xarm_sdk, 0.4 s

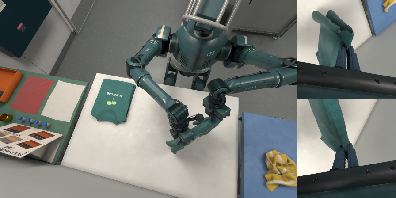R 589 -5 1191, 31 29 -90, 65 62 43, 7. L 461 125 1190, 31 29 -91, 65 63 42, 5. Base. Camera 672 -107 1886, -33 -14 -93, -23 97 -6
right.set_servo_cartesian([589.0, -5.4, 1191.1, 154.7, 0.2, 133.6])
right.set_gripper_position(57)
left.set_servo_cartesian([460.8, 125.3, 1189.9, 154.9, 0.0, 133.7])
left.set_gripper_position(38)
base.move(0.0, 0.0, 0.0)

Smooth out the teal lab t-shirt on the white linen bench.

right.set_servo_cartesian([613.5, -38.7, 1190.2, 152.6, 0.1, 120.9])
right.set_gripper_position(40)
left.set_servo_cartesian([517.2, 117.5, 1189.2, 153.0, -0.2, 120.5])
left.set_gripper_position(0)
